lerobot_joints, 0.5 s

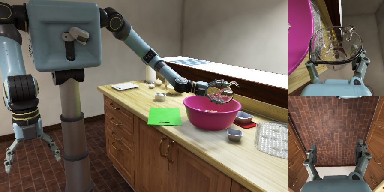R joints 29 0 86 0 -115 0, 515 -240 1100, 0 0 -100, 0 100 0, 104. L joints -20 51 94 -46 -47 10, 436 670 1145, 71 69 -14, 18 1 98, 91. Torso joints 703. Camera 1171 -272 1492, -81 50 -30, 53 85 0
{"right_j1.pos": 29.4, "right_j2.pos": 0.0, "right_j3.pos": 85.8, "right_j4.pos": -0.1, "right_j5.pos": -115.2, "right_j6.pos": 0.0, "right_grip.pos": 100, "left_j1.pos": -19.9, "left_j2.pos": 50.5, "left_j3.pos": 94.2, "left_j4.pos": -45.8, "left_j5.pos": -46.9, "left_j6.pos": 9.6, "left_grip.pos": 88, "t1.pos": 703.1}

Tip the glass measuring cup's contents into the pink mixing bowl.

{"right_j1.pos": 29.4, "right_j2.pos": 0.0, "right_j3.pos": 85.8, "right_j4.pos": 0.0, "right_j5.pos": -115.2, "right_j6.pos": 0.0, "right_grip.pos": 100, "left_j1.pos": -13.4, "left_j2.pos": 46.7, "left_j3.pos": 96.7, "left_j4.pos": -33.2, "left_j5.pos": -48.3, "left_j6.pos": -28.9, "left_grip.pos": 79, "t1.pos": 703.1}
